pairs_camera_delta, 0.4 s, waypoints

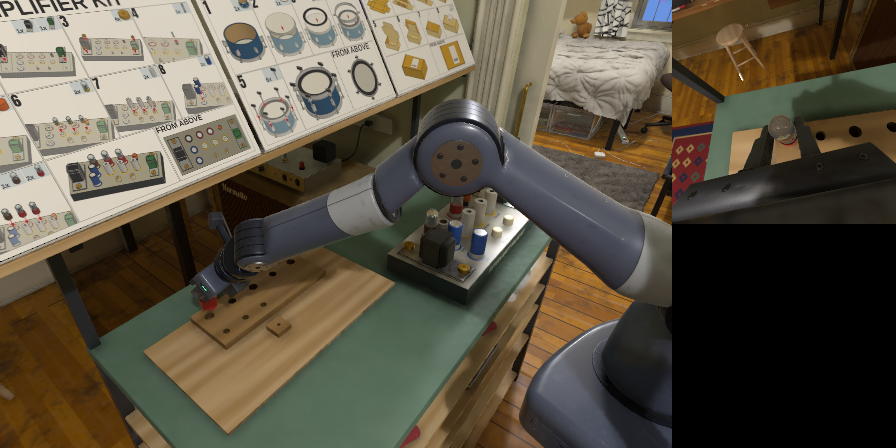R -253 122 838, -58 40 71, 54 -46 70, 31. Base. Camera 647, -2 -84 -54

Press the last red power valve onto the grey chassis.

position x=+108 y=-86 z=+66 rotation rx=+6.9 ry=+10.4 rz=+15.6 grip=-13
